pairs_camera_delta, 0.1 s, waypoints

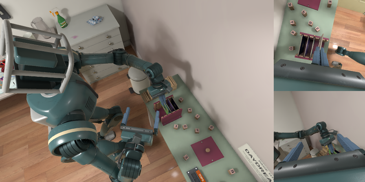R 23 86 671, 21 -82 53, 97 9 -24, 110. L 144 64 910, 29 77 57, -91 41 -9, 1. Base. Camera 988, -13 -50 -85

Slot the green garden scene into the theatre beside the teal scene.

L: position x=+5 y=+22 z=+47 rotation rx=+0.1 ry=-0.2 rz=+0.1 grip=-1 | base forward=+0 left=+0 turn_left=+0.0
